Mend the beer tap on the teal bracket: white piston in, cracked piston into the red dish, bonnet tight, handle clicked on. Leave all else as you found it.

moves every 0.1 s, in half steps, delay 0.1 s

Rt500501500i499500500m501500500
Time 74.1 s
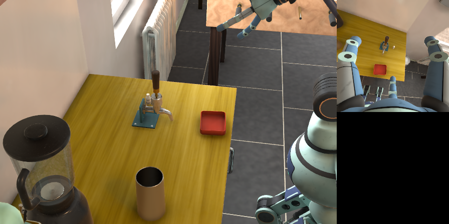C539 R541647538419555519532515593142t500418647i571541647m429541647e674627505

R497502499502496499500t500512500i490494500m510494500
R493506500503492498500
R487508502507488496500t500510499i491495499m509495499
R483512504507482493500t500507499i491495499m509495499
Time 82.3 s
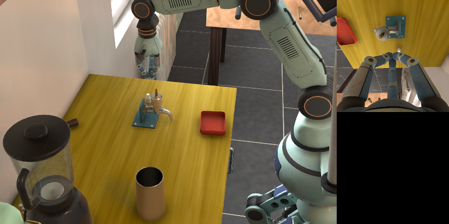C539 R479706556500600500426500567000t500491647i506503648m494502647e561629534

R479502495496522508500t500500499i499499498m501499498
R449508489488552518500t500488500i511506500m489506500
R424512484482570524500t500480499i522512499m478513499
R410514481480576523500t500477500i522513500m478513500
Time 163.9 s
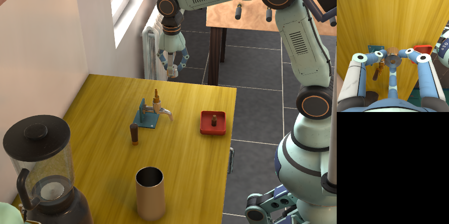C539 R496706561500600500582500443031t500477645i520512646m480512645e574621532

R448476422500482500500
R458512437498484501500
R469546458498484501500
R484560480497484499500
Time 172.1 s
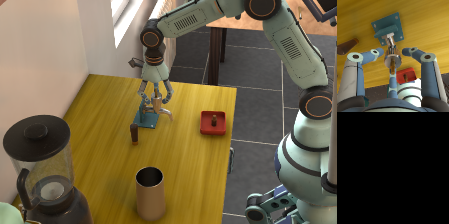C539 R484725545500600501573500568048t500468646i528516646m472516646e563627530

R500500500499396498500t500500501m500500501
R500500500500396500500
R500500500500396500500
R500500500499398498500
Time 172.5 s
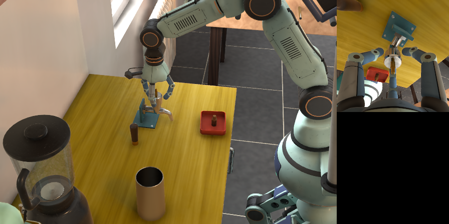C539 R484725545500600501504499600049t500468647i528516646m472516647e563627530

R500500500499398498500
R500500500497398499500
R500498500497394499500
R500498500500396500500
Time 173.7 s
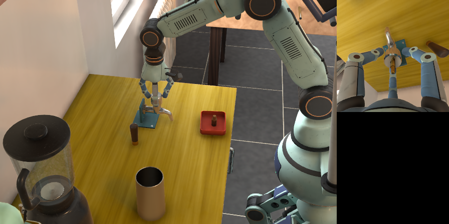C539 R484724545500600500425500434049t500468647i528516646m472516647e563627530

R500500500500396500500
R500500500500396500500
R500500500499398498500
R500500500499396498500
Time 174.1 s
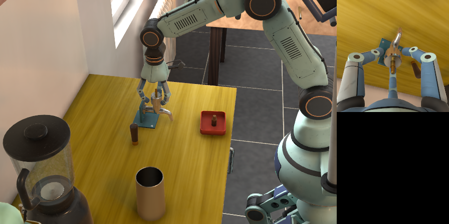C539 R484724545500600501484501401049t500468647i528516646m472516647e563627530

R500500500500396500500
R500500500500394500500
R500500500500404500500
R500500500500440500500
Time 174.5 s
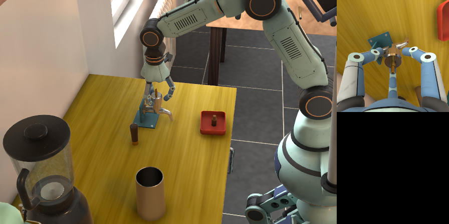C539 R484724545500600501557501418049t500468647i528516646m472516647e563627530

hold
hold
hold
Rt500506500i496498500m505497500
R500500500500502500500
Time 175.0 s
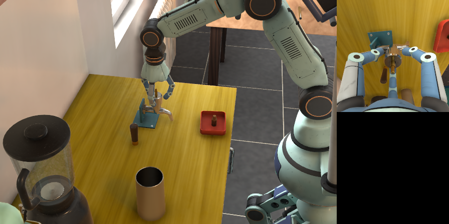C539 R484724545500600501570501429048t500468647i528516646m472516647e563627530

R500500500500504500500t500506500i496498500m505497500
Rt500506500i496498500m505497500
R500500500500502500500t500501500i496498501m505497500
R500500500500510500500i499499500m501500499
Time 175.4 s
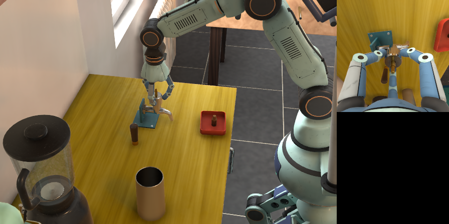C539 R484724545499600501569501428037t500475647i523514647m477513647e563627530

R500500500500548500500t500515494i485491493m517490492
R500500500500588500500t500528486i470483481m531482480
R500498500500608500500t500535479i461478469m539476468
R500496500500610500500
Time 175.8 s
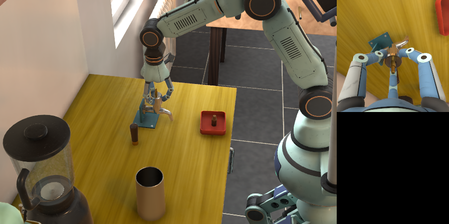C539 R484724545500600501521501402031t500477646i522511646m481513646e563627530

R502496499501612502500i461479470
R501496497501610502500i461480470
R501496497500612500500m536475469
R501496497500612500500
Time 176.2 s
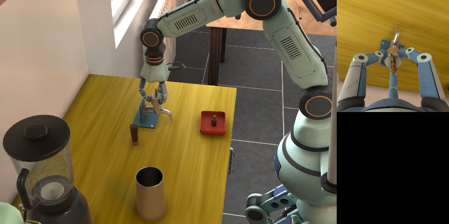C539 R484724545500600501451500413031t500477646i522511646m481513646e563627530

R499496498501614502500
R499496498501612502500
R499496498501610502500
R499496498500612500500
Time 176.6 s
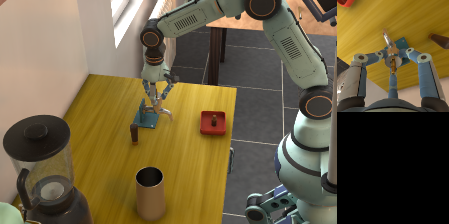C539 R485725545500600501401500489031t500477646i521511646m481513646e563627530

R499496498500610500500
R499496498501612502500
R499496498501612502500
R497496499501612502500
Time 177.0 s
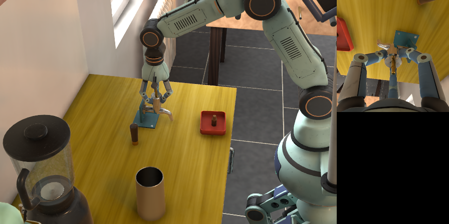C539 R485725545500600501419500558031t500477646i521512646m481513646e563627530

R497496499501610502500i461480470m536474469
R497496499501610502500
R497496499501612502500
R497496499501612502500
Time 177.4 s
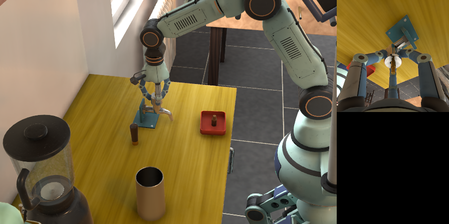C539 R484725544500600500499500600031t500477646i520512646m480512646e563627530

R498496501501612502500
R500496500503612501500
R500496500503610501500
R500496500501610502500
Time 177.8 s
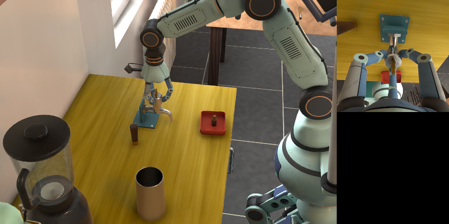C539 R484725544500600501573499569031t500477646i520512646m479512646e563627530

R500496500501614502500
R500496500500606500500
R500494500500566500500
R500494500500522500500
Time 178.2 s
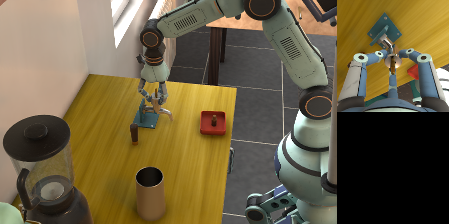C539 R484725544500600500600500508031t500477646i520512646m480512646e563627530

hold
hold
Rt500518492i479488489m521486488
R500496500502498499500t500499500i499500500m501500500
R500496500502496499500t500498500i502501500m499501500
